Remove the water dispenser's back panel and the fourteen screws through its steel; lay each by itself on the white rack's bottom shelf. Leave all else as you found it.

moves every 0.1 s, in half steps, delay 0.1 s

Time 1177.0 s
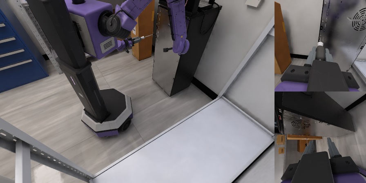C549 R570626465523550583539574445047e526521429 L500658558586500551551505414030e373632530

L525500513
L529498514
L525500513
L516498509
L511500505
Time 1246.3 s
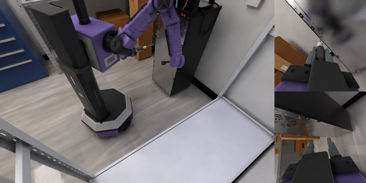C549 R570651465523550583539574445047e526546429 L505686561586500551531579448029e384648541

hold
L505500504459498478500
L506500505419498454500e503506492
L506500505386498435500e501506491
L506500505374500429500e500508490
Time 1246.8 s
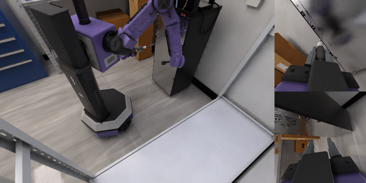C549 R570651465523550583539574445047e526546429 L505686561586500551538568437029e384648540

L506500505369500425500e500506493
L506500505367500424500e502506494
L506500505367500424500e502504494
L506498505367500424500e501504496
L506500505366500423500e502504497
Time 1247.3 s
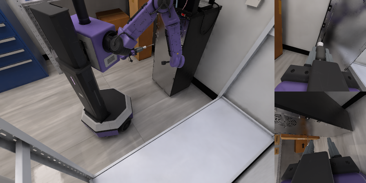C549 R570651465523550583539574445047e527546429 L505687561586500551549476416029e383650539

L506500505366498423500e504504495
L506500505366500423500e504504495
L506500505367500424500e504502495
L506500505367500424500e504504495
L506500505367500424500e504504495
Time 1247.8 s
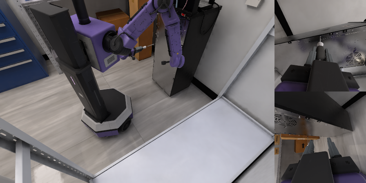C549 R570651465523550583539574445047e527546429 L505687561586500551515404475029e382650538

L506498505366500423500e502504497
L506500505366500423500e504504495
L508500503366498423500e504504495
L506500505367498424500e504502495
L506500505367498424500e505502496
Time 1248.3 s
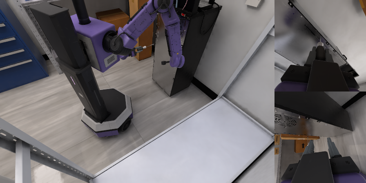C549 R570651465523550583539574445047e527546429 L505687561586500551466426558029e382651537

L506500505367500424500e502502497
L506500505366500423500e504504495
L506500505366500423500e504504495
L506498505366498423500e505502496
L505498504374498429500e504502498
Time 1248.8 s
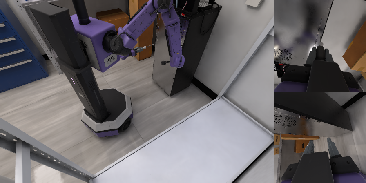C549 R570651465523550583539574445047e527546429 L505687561586500551450519585029e382652536

L502500501
L497500500461500479500
L496500499502500501500
L498500499527500517500
L498500499559500535500e498502499
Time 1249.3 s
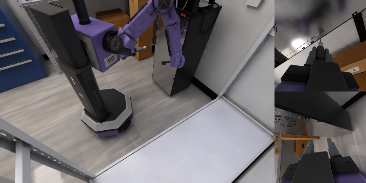C549 R570651465523550583539574445047e527546429 L505686561586500551464570562029e381652536

L500500500586500552500
L500500500608500563500
L500500500616500569500e502498501
L500500500619500571500
L500500500619500571500e500500500
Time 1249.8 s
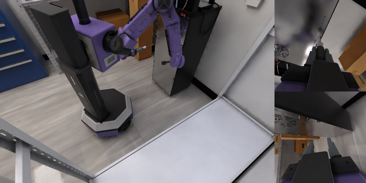C549 R570651465523550583539574445047e527546429 L505686561586500551449512585029e381651537

L500500500619500571500
L500500500619500571500e502500501
L499500502621500572500
L500500500622500570500e502498501
L499500502622500570500
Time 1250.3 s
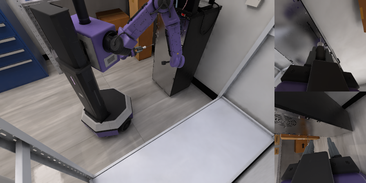C549 R570651465523550583539574445047e527546429 L505686561586501551466426558029e381651537

L499500502620500569500e502498501
L502500501619500571500
L500500500619500571500e502498501
L502500501621500572500
L500500500621500572500e500498503
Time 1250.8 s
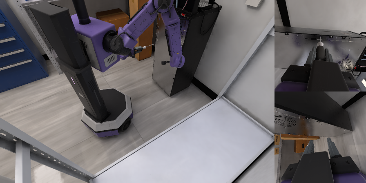C549 R570651465523550583539574445047e527546429 L505686561586500551511402482029e382650538

L500500500621500572500
L500500500619500571500e500498503
L500500500619500571500
L500500500622500570500e502498504
L499500502622500570500
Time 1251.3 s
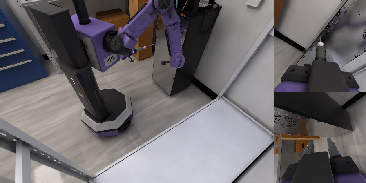C549 R570651465523550583539574445047e527546429 L505686561586500551547461421029e382650539

L500500503621500572500e502498504
L500500503619500571500
L502500501616500569500e503498502
L503500502595500556500
L506502505570498540500
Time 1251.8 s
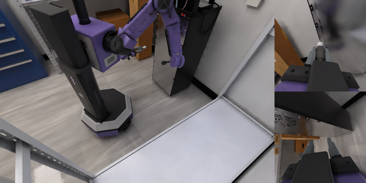C549 R570651465523550583539574445047e526546429 L505686561586500551543553427029e383649540

L506500505540498524500
hold
hold
hold
hold
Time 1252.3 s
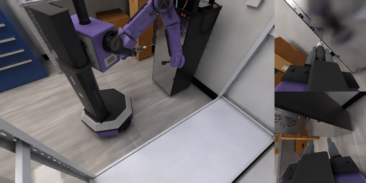C549 R570651465523550583539574445047e526546429 L505686561586500551531580448029e383648540

hold
L505500504459500478500
L506500505419500454500e502504494
L506500505386500435500e501506491
L506500505375500427500e501508491
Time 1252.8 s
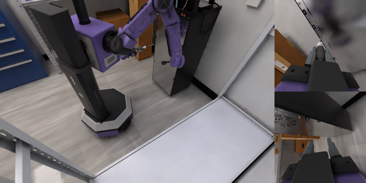C549 R570651465523550583539574445047e526546429 L505687561586500551540561432029e383648540

L506500505369498425500e502506494
L506500505367498424500e502506494
L506500505367500424500e501504496
L506500505367500424500e502504494
L506500505367500424500e502504494
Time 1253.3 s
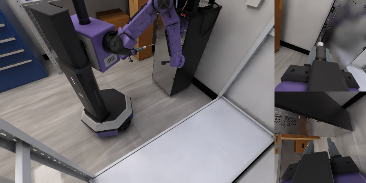C549 R570651465523550583539574445047e526546429 L505687561586500551548466419029e383650539

L506500505366500423500e502504494
L506500505366500423500e504504495
L506500505366500423500e504504495
L506500505366498423500e504502495
L506500505367498424500e504502495
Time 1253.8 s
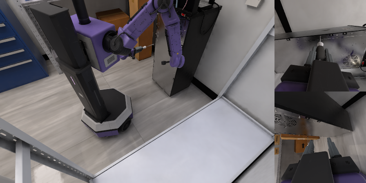C549 R570651465523550583539574445047e527546429 L505687561586500551510402483029e382651538

L506500505367498424500e504504495
L506500505367500424500e502504497
L506500505366500423500e502504497
L506500505366500423500e505502496
L506500505366498423500e505502496
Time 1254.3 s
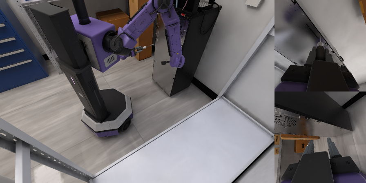C549 R570651465523550583539574445047e527546429 L505687561586500551462433564029e382651537

L508500503367498424500e505502496
L506500505367498424500e505504496
L506500505367500424500e504504495
L506500505366500423500e502502497
L505500504374500429500e502502497
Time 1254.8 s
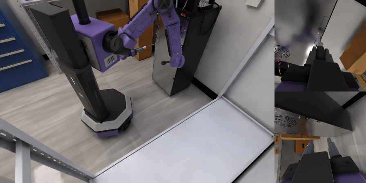C549 R570651465523550583539574445047e527546429 L505687561586500551451529583029e381652536

L502500501413498450500
L498500499459498478500
L497500498502500501500
L497500500529500518500
L498500499560500536500e499500502
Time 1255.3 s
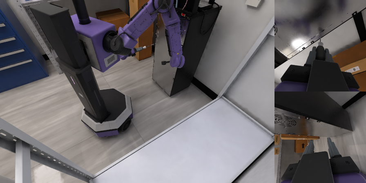C549 R570651465523550583539574445047e527546429 L505687561586500551463569563029e381652536

L500500500586500552500
L500500500606500562500e500500500
L500500500616500569500
L500500500619500571500e502498501
L500500500619500571500
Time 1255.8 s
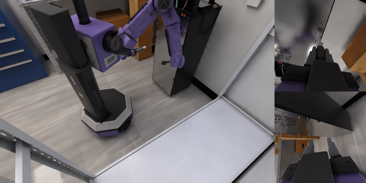C549 R570651465523550583539574445047e527546429 L504687561586500551449503586029e381652536

L500500500619500571500e500498503
L500500500619500571500
L500500500621500572500e502500501
L502500501621500572500
L499500502622500570500e502500501
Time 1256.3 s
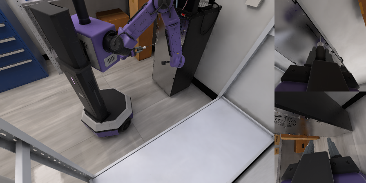C549 R570651465523550583539574445047e527546429 L504686561586500551470420552029e381651537

L499500502620500569500
L499500502619500571500e500498503
L500500500619500571500
L500500500621500572500e502498501
L500500500621500572500
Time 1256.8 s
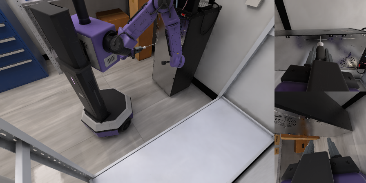C549 R570651465523550583539574445047e527546429 L504686561586500551516405474029e381651538

L502500501621500572500e503498502
L502500501619500571500
L500500500619500571500e502498504
L500500500619500571500
L500500500621500572500e502498501
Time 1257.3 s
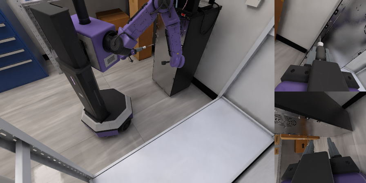C549 R570651465523550583539574445047e527546429 L504686561586500551549470418029e382650539

L499500502621500572500
L500500503621500572500e503498502
L500500503616500569500
L503502502595500556500
L506502505568500542500
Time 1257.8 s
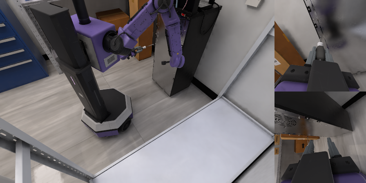C549 R570651465523550583539574445047e527546429 L504686561586500551541560431029e382649540

L505502504540500524500
hold
L503500502
hold
hold
